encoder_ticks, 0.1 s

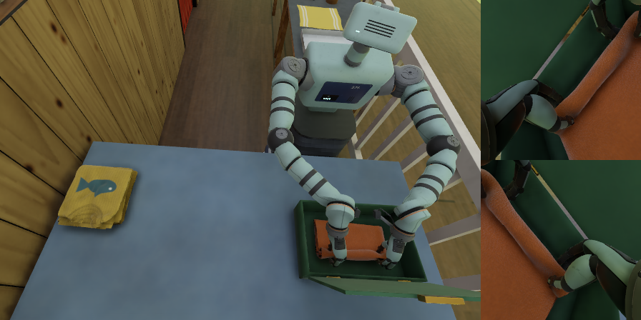R joints 90 30 -67 55 75 -68 61, 724 -74 855, 0 0 -100, 99 13 0, 19, tips 13 24 105, 18 55 105, 3 55 105. L joints 92 34 -75 57 81 -64 60, 724 93 854, 0 1 -100, -99 14 0, 19, tips 13 -24 104, 18 -55 106, 3 -55 105. Torso joints 172. Base. Camera 899 -422 1697, -53 2 -85, -4 100 5
3069,2391,1285,2678,2905,1269,2744,19,13,24,105,18,55,105,3,55,105,3099,2436,1195,2699,2968,1321,2732,19,13,-24,104,18,-55,106,3,-55,105,172,0,0,2048

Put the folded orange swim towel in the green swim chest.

3069,2393,1286,2682,2907,1267,2745,34,13,14,104,18,63,105,3,63,105,3100,2439,1196,2703,2969,1318,2734,33,13,-15,104,18,-63,105,3,-62,105,172,0,0,2048
